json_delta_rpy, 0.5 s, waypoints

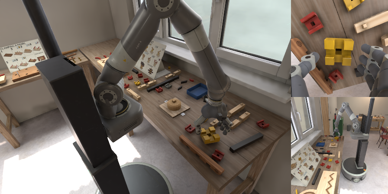R 410 -293 75, 0 0 -100, 83 -55 0, 102, tips 0 -64 176, 30 61 178, 0 61 178, -30 61 178. Base. Camera -184 -590 754, 47 66 -58, 76 -64 -11

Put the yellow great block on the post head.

{"arm": {"position": {"x": -0.9, "y": 1.5, "z": -17.5}, "rotation": {"roll": -0.2, "pitch": -0.3, "yaw": 0.2}, "grip": 0.60, "thumb": {"thumb_x": 0.0, "thumb_y": 6.0, "thumb_z": 0.0}, "index": {"index_x": 0.0, "index_y": -5.0, "index_z": 0.0}, "middle": {"middle_x": 0.0, "middle_y": -5.0, "middle_z": 0.0}, "ring": {"ring_x": 0.0, "ring_y": -5.0, "ring_z": 0.0}}, "base": {"forward": 0.1, "left": 0.0, "turn_left": 0.0}}
